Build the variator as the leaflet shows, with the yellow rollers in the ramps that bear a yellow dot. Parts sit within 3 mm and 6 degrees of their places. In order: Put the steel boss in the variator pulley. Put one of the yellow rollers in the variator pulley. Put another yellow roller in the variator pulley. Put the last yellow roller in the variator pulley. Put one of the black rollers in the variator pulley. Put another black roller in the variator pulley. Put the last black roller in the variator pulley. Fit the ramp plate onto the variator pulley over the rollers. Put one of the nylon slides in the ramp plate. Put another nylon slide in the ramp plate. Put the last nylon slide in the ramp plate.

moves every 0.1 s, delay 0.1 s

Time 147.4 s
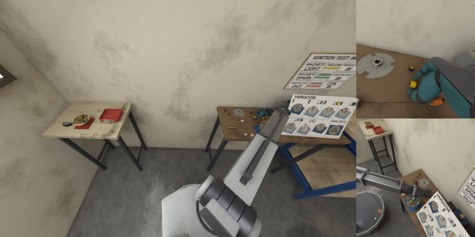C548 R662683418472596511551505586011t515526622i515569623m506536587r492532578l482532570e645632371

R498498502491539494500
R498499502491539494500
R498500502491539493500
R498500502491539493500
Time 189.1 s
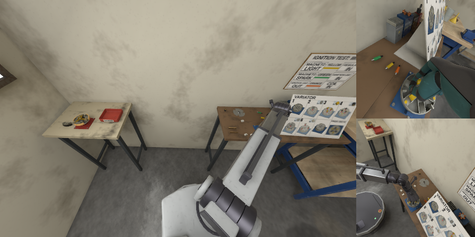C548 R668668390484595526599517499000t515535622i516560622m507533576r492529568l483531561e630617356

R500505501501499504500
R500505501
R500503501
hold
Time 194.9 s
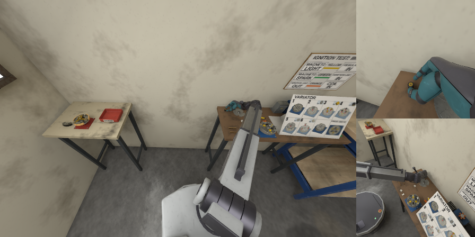C549 R608682440438578506510500599009t515528622i515567623m507536586r491532578l482532570e625642389

hold
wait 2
Rt500503500i501496499
Rt500504500i501494499
Rt500504500i500496499
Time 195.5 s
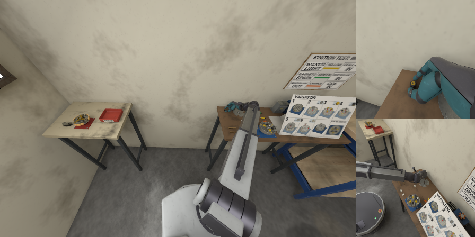C549 R607684440438578506510500599005t515530622i516564622m507536586r491532578l482532570e624643389

Rt500504500i500501500
hold
Ri500503501
Rt500502499
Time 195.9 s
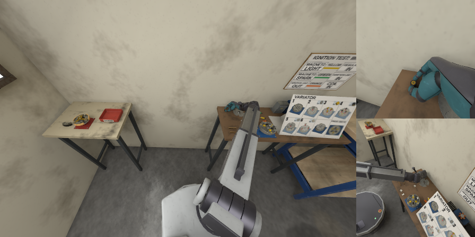C549 R607684440438578506510500599003t515533622i516565622m507536586r491532578l482532570e624643389

Rt500505499i500498500m500498496r500499496l501499497
Rt500506498i500496499
Rt500506499i500495499m500498496r500499496l502499496
Rm500498496r500499496l502499496
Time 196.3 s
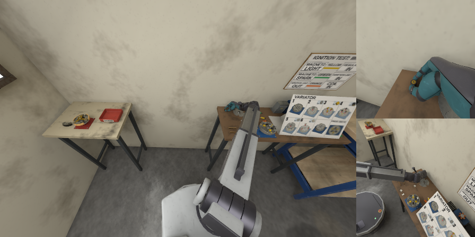C549 R607684440438578506510500599000t515536621i515565622m507535583r491531575l482531567e624643389

Ri501495499m500498496r500499496
Rm500499496r500499496l501500497
R499494499500499495500m500499496r500499496
R499483497500498486500m500500497r500499496l500500498
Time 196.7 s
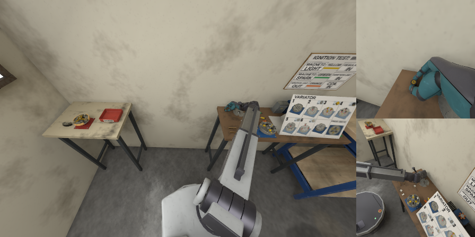C549 R607683440440580506510500600000t515536622i516565622m507533578r491529572l483531563e623642389

R497479493501496476500
R496485489501494467500
R496493487501493462500t501505498m500500499r500500497
R495499486500493460500
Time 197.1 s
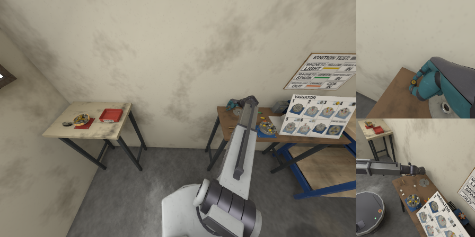C549 R607678435480598504501496600000t515536622i516565622m507533576r492529569l483530561e608629384

R495504486500493459500
R495508486501492459500
R496510488501493462500
R496512491500494467500
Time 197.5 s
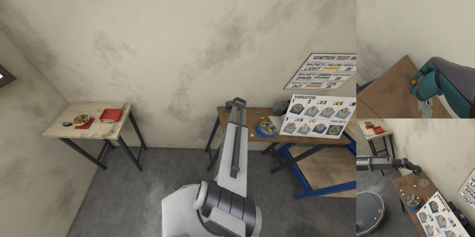C549 R608680430531595506489497599000t515536621i516565622m507533576r492529569l483530561e591629378

R497512495500496477500
R497510498500498489500
R498506500
hold
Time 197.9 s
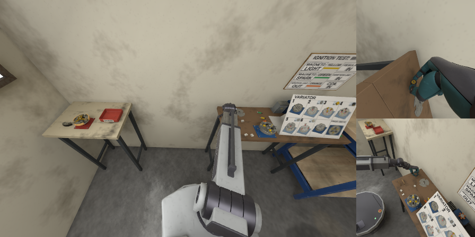C549 R608684428555583509484500599000t515536621i516565622m507533576r492529569l483530561e579636374

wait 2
Rt500502500i500498500r500500499
Rt500501500i500501500r500500501l500500501
Rt500499500r499500500l499500500
Rr500500499l501500500
Rt500498500i500501500r500500499l501500500
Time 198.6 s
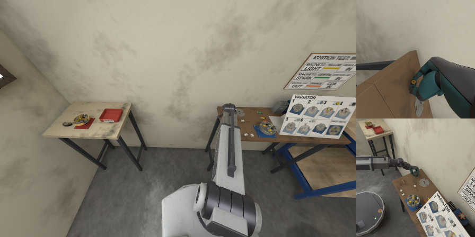C549 R608684428555583508484500599000t515535622i516566623m507533576r491529569l482530561e579636374

Rl501500500
Rt500498500i500502500
Rt500496500i500503500m500501503r500500502l500500502
Rt500493500m500502504r500501503l500500504
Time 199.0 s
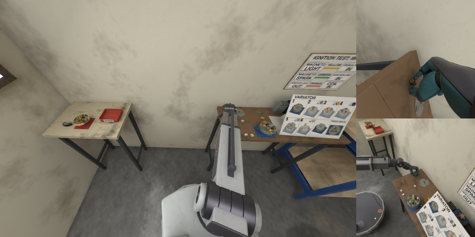C549 R608684428555583508484500599002t515533622i516567623m507533576r492529569l483530561e579636374

Ri499502500m500503505l500501508
Rm500501503r500501503
Ri499500500m500501503r500501503
Rm500501503r500501503l500502504
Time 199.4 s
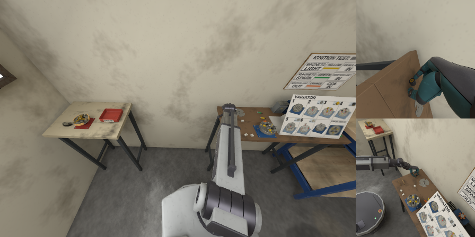C549 R608684428555583508484500599011t515527622i515570623m507535581r492530574l482531567e579636374

Rr499501503l500501502
Rm499501502l500501502
R500500501501506502500m499500502
R500499502504517506500t500499500r500500501l501501501
R500497504507527510500
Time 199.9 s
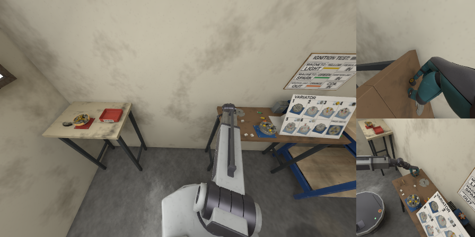C548 R608684428552585504496497600011t515527621i515570623m506536585r491531578l481532570e577636375

R501497505509533512500m500500502
R501497504509537513500
R501497503509537513500
R502498502509537513500
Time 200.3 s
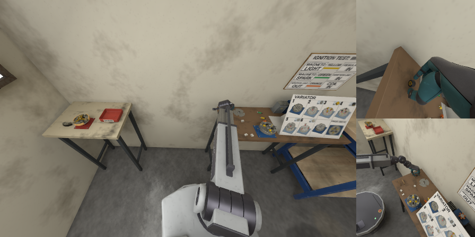C549 R608683429534594493548489587012t515526621i515570623m506536586r491531578l482532570e573635383

R503499502509538513500
R503500501509538513500
R502500500509537513500
R502500500508533512500
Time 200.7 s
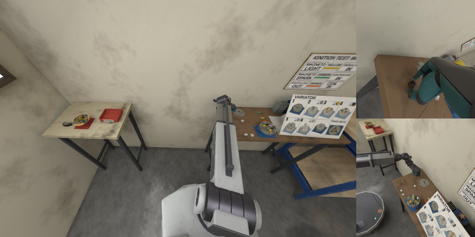C549 R608683429513599494585492553012t515526621i515570623m506536587r491531579l482532570e573633389

R502501500506527510500
R501501500503518507500
R500500500501508503500
hold
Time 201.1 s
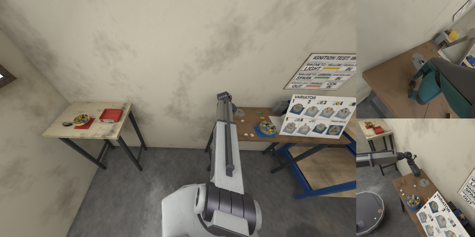C549 R608683429499600500598501520012t515526621i515570623m506536587r491531578l482532570e575631396

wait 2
Rt500503500
Rt500506500i500496500
Rt500509501i501493500
Rt500503500i501492499
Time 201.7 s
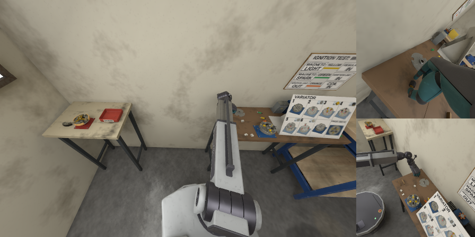C549 R608683429499600500598501520007t515529622i515568623m506536587r491531579l482532570e575631396

Rt500503500i500496499
Rt500503500i500499500
hold
Ri500498500
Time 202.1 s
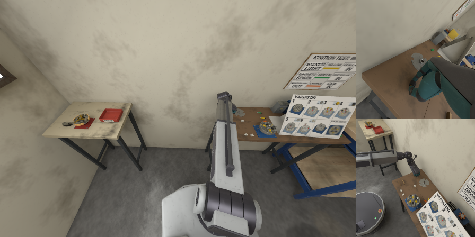C549 R608683429499600500598501520001t515533622i516562622m506536587r491531579l482532570e575631396

Rt501504499i500501500r500500499
Rt501508497i501496499m500498496r500499496l501499497
Rt501508498l501499496
Ri501494499m500498496r500499496
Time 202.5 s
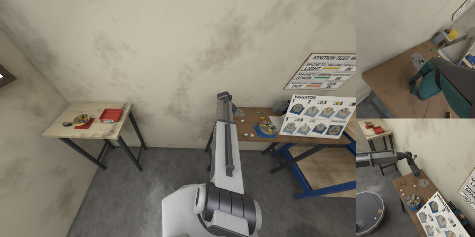C549 R608683429499600500598501520000t515537621i516563622m506535585r491531577l482532569e575631396

Rt500504499m501498496r500499496l501499496
Rm501498496r500499496l501499496
Rm501499496r500499496
R503495498500502500500t500506498m500499496r500499496l501500498
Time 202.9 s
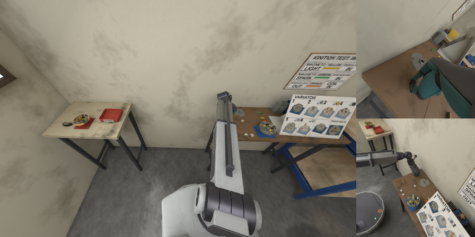C549 R608683429499600500598501520000t515537622i516562622m507533580r491530572l483531563e575631396

R509485492501505500500
R519477482503512500500
R530474471505520501500t501506498i500496499m500500498r500500497
R539476463507526501500
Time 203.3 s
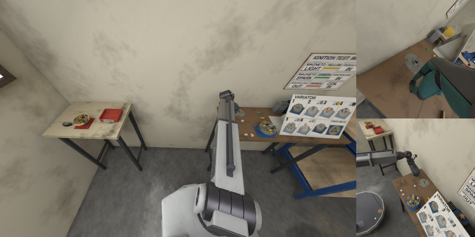C549 R612678425499600502599501511000t515537622i516562622m507533577r492529570l483531562e578626394

R542480461507528501500
R543484459507528501500
R543485459507529501500
R543488458506530501500
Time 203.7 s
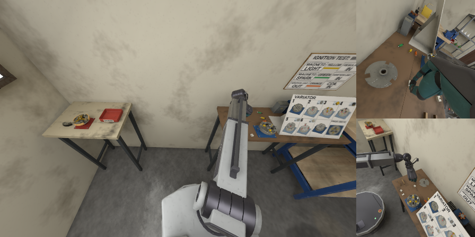C549 R632668406500599515594505467000t515537622i516563622m507533576r492529569l483531561e596617381

R544491458506530501500
R544494459507531500500
R543498460507532500500
R535505466506529501500
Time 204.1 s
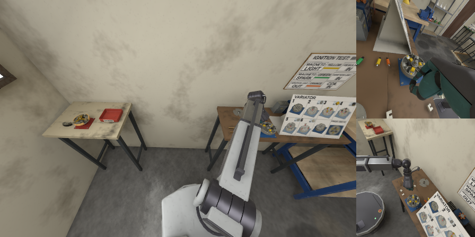C548 R651664389508597524570512430000t515537622i516563622m507533576r492529569l483531561e613614372

R523512478505523501500
R512512489503514500500
R504506496
hold
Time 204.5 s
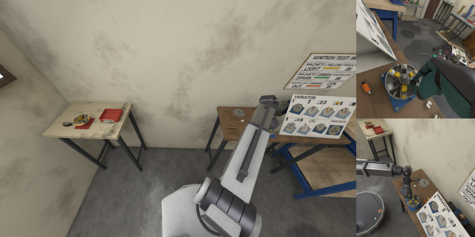C548 R660668380514595528547518414000t515537622i516563622m507533576r492529569l483531561e621617369

hold
hold
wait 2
R500500501500501500500
hold
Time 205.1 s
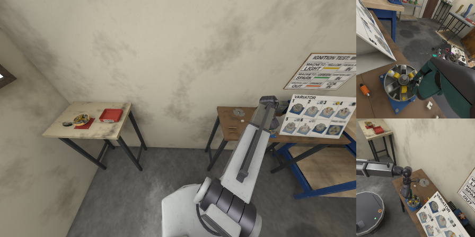C548 R660668380514595527547518414000t515537622i516563622m507533576r492529569l483531561e621617369

hold
R499500501
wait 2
R500502501
R500504500500501500500
R500504500
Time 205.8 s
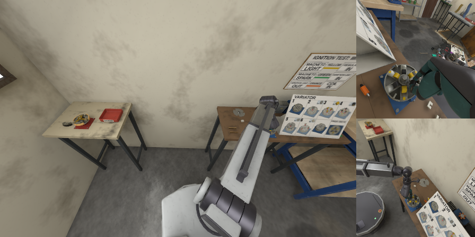C548 R660669380514595527546518413000t515537622i516563622m507533576r492529569l483531561e621617370

hold
R500501501
R500501500
hold
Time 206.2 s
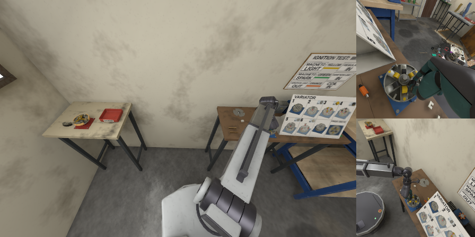C548 R660670380514595527546518413000t515537622i516563622m507533576r492529569l483531561e621618370

R500500500498500500500
R499501502493500497500
R497502504489500494500
R497502505490500494500
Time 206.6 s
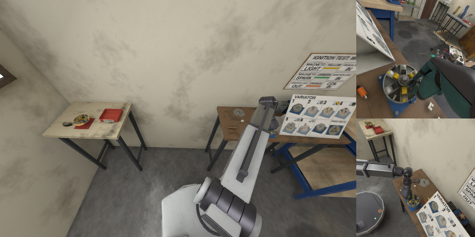C548 R660670380517596521546511412000t515537622i516563622m507533576r492529569l483531561e620620374

R498502504493500496500
R499501502496500498500
hold
Rt501504499i501494499
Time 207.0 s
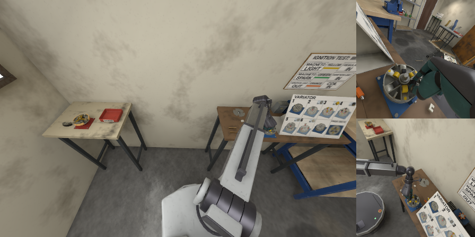C548 R660671380522597512547501412000t515538622i516563622m507533576r492529569l483531561e618622377

R499500501
hold
hold
Rt500502499i500497499r500500499
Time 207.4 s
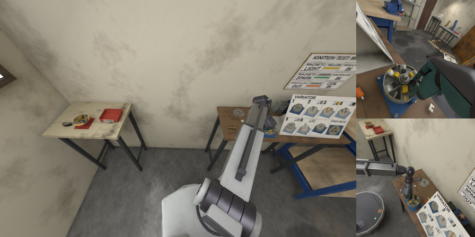C548 R660671380522597512547501412000t515537622i516563622m507533576r492529569l483531561e618622377

Rt500500499i499500500r500500501l500501500
Rt500499500i500501500r499500500l499500500
Rt500499500r500500499l500499500
Rt500499500i500501500r500500499l500499500
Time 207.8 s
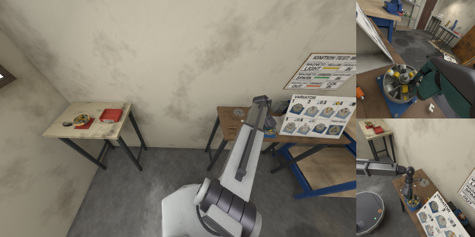C548 R660671380522597512547501412000t515536622i515564623m507533576r491529570l482531561e618622377

Rt500498500i500501500l501500500
Rt500495500i499505500m500500501r500500501l501501501
Rt500492500m500501504r500501503l501500504
Rm500500506r500500504l500500505
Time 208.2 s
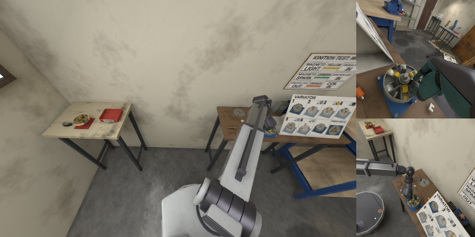C548 R660671380522597512547501412001t515533622i515567623m507533576r492529570l483531561e618622377

Ri500500501m500500506r500500504l500500505
Rm500501505r500501503
Rr500501503l500501503
Ri500499500
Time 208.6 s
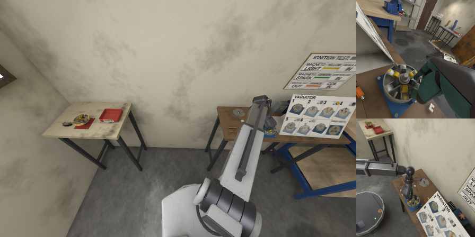C548 R660671380522597512547501412008t515528622i515569623m507533583r492530575l483530566e618622377

Rm499502503r499501502l500501502
Rl500501502
R500493500499500500500l500501502
R501480500497499500500m500501501l500501502
R505471498490496502500l500501502
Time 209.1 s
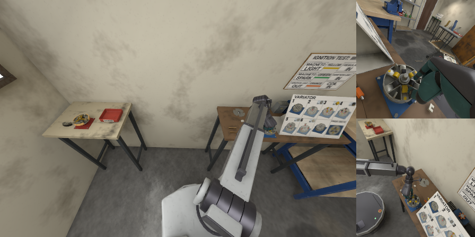C548 R660669380522597511547500412009t515528622i515568623m506536586r491531578l482532569e618619378

R510468496480491504500
R512476495476490505500
R509490497479491504500
R505500499486494502500
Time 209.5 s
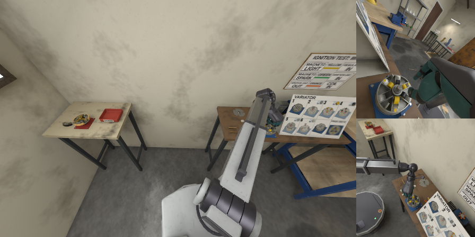C548 R663658378517598491556483419009t515528622i515568623m506536587r491531578l482532570e622614383

hold
hold
hold
hold
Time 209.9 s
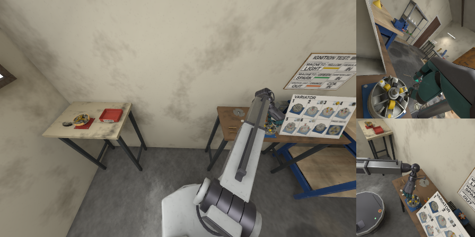C549 R665658377516597480561474425009t515528622i515568623m506536587r491532578l482532570e622617385

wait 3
Rt500499501i500502500
Rt500491502i499511500
Rt500478503i500523499
Rt500471501i500530497
Rt501472499i501526496
Rt501481497
